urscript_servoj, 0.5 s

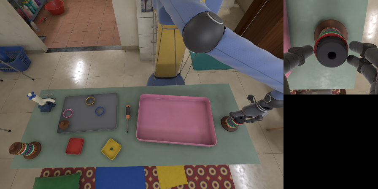R joints 90 -10 -113 71 -67 7 85, 753 279 121, 0 1 -100, 6 100 2, 67, tips 0 -45 174, 15 44 175, -15 44 175. Torso joints 841. Base. Camera 997 -295 914, -48 -3 -88, 1 100 -4
servoj([1.5756, -0.1673, -1.9739, 1.2329, -1.1731, 0.1279, 1.4867])
rq_move(143)
set_thumb([0.000, -0.045, 0.174])
set_index([0.015, 0.044, 0.175])
set_middle([-0.015, 0.044, 0.175])
set_torso([0.841])
set_base([0.000, 0.000, 0.0000])

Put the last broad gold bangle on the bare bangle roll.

servoj([1.6158, -0.1472, -1.9378, 1.2751, -1.2084, 0.1418, 1.5015])
rq_move(142)
set_thumb([0.000, -0.046, 0.174])
set_base([0.000, 0.000, 0.0002])
